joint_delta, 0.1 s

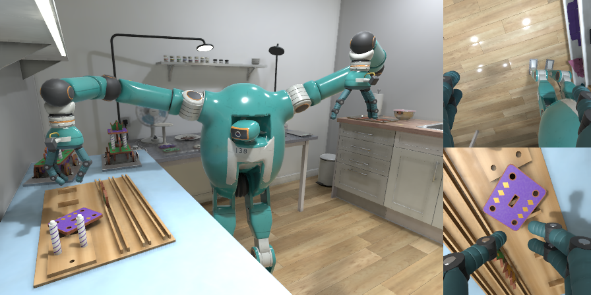R joints 71 101 -65 79 105 -88 85, 400 -593 150, 0 0 -100, 1 -100 0, 24, tips 0 -21 146, 12 21 147, -12 20 146. L joints 138 99 -99 121 -57 99 -41, 316 314 299, 0 0 -100, 0 -100 0, 126, tips 0 75 145, 12 -74 147, -12 -74 147. Torso joints 478. Base. Camera 1144 -276 414, -96 14 -25, 15 99 0

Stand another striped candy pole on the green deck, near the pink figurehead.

R558408474430466479452501t500500500i500501500m500500500 L497498497499499497498500 T501 B500500500
